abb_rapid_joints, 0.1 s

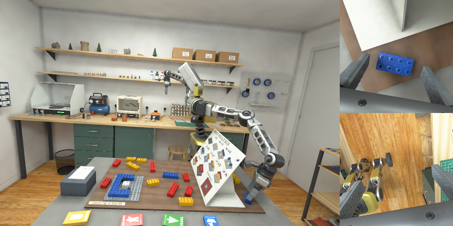R joints 9 127 20 104 -46 105 -156, 297 -358 1283, 0 0 -100, 0 -100 0, 110. L joints 89 138 -127 57 -48 71 -128, -112 647 876, 29 -18 -94, -54 -84 0, 84. Torso joints 467. Base. Camera 373 1304 1379, -8 -98 -18, -100 7 7
T_ROB_R: MoveAbsJ [8.9,126.5,20.0,104.3,-45.9,104.9,-155.8], vmax, fine, tool0;
T_ROB_R: g_MoveTo 110.0;
T_ROB_L: MoveAbsJ [89.2,138.2,-127.3,56.8,-48.4,70.8,-128.4], vmax, fine, tool0;
T_ROB_L: g_MoveTo 84.1;
Set_torso [466.9];
Set_base [0.0,0.0,0.0];

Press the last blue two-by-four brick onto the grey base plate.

T_ROB_R: MoveAbsJ [8.9,126.4,19.9,104.3,-46.0,105.0,-155.9], vmax, fine, tool0;
T_ROB_L: MoveAbsJ [92.8,136.9,-130.0,53.4,-49.0,71.0,-129.9], vmax, fine, tool0;
